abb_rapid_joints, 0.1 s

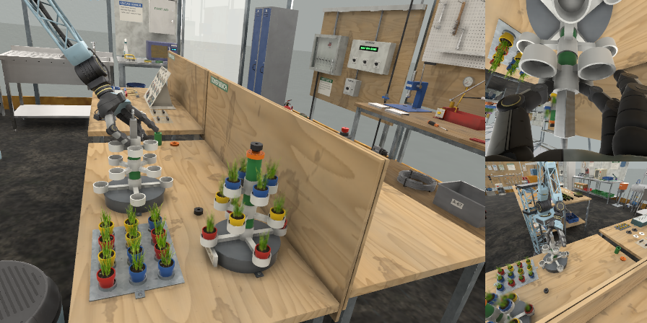R joints 6 14 -18 134 -82 24 31, 533 -334 1013, 23 -60 -77, 93 36 0, 43, tips 0 -34 175, 30 94 176, 0 32 178, -30 101 174. Torso joints 475. Camera -15 -1368 1408, 69 62 -37, 69 -72 10
MoveAbsJ [6.1,14.0,-17.7,133.9,-81.7,24.0,31.4], vmax, fine, tool0;
g_MoveTo 43.0;
Set_thumb [0.0,-34.2,175.3];
Set_index [30.3,94.5,176.2];
Set_middle [0.0,32.1,177.6];
Set_ring [-30.3,101.2,174.0];
Set_torso [474.9];

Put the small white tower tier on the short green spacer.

MoveAbsJ [6.1,14.2,-17.8,134.0,-82.4,23.8,32.0], vmax, fine, tool0;
g_MoveTo 43.5;
Set_thumb [0.0,-34.9,175.3];
Set_index [30.3,94.1,176.4];
Set_middle [0.0,33.1,177.6];
Set_ring [-30.3,100.9,174.2];
